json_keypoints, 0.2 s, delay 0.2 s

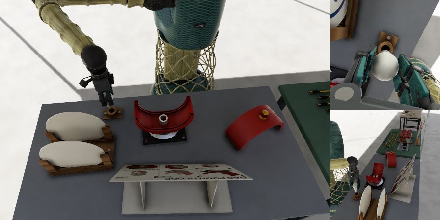R 567 -500 132, 1 0 -100, -100 -1 -1, 45. Camera 1211 -341 913, -57 9 -82, 14 99 1
{"arm": {"points": [565.6, -500.3, 251.7, 599.5, -499.7, 132.0, 534.0, -500.1, 131.4]}}

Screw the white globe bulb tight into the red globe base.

{"arm": {"points": [573.8, -484.1, 330.6, 601.0, -475.4, 210.8, 547.5, -491.6, 210.4]}}
